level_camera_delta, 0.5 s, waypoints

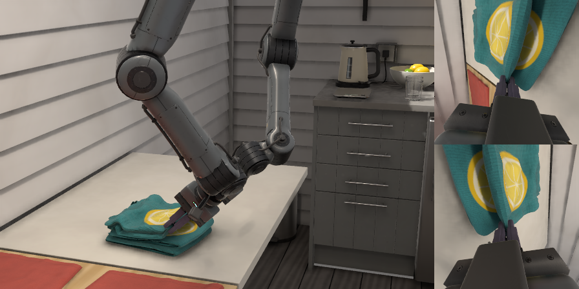R -53 573 1487, -66 70 28, -64 -72 28, 8. L -115 573 1342, -66 70 29, 64 72 -27, 7. Base. Camera 647, 0 26 96, 100 1 0

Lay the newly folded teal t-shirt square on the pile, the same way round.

R504500497501501501498 L503500497500501501498 B500500500
